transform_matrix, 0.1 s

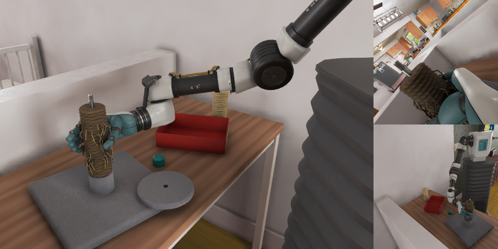R 597 -235 181, 38 92 -12, 92 -39 0, 80, tips 15 0 125, 21 94 126, 4 95 125, -13 94 121, -27 92 108. Base. Camera 455 419 536, -12 -89 -44, -99 12 1
matrix: 0.045 0.922 0.384 0.597 0.111 -0.386 0.916 -0.235 0.993 0.001 -0.120 0.181; gripper: 0.080; thumb: 0.015 0.000 0.125; index: 0.021 0.094 0.126; middle: 0.004 0.095 0.125; ring: -0.013 0.094 0.121; little: -0.027 0.092 0.108
base: 0.000 0.000 0.000

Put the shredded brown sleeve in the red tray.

matrix: 0.046 0.922 0.384 0.600 0.113 -0.387 0.915 -0.226 0.992 0.001 -0.122 0.181; gripper: 0.074; thumb: 0.015 0.003 0.125; index: 0.021 0.090 0.126; middle: 0.004 0.090 0.126; ring: -0.013 0.090 0.121; little: -0.027 0.091 0.109
